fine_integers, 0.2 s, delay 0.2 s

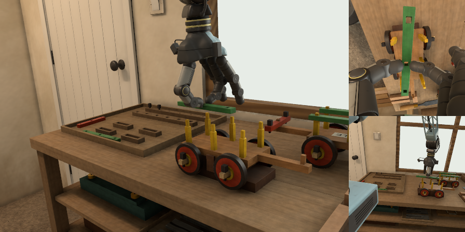R 668 -323 996, 5 0 -100, 100 -4 5, 11, tips 0 -19 158, 30 94 176, 0 15 161, -30 95 176. Camera 123 -890 1181, 60 76 -26, 77 -63 -6
66791,-32309,99595,22392,21532,519,1115,0,-1914,15779,3034,9432,17638,0,1531,16083,-3034,9508,17627

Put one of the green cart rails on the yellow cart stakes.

66300,-37122,97828,20653,23199,653,0,0,-931,15232,3034,9490,17654,0,-66,15180,-3034,9474,17642
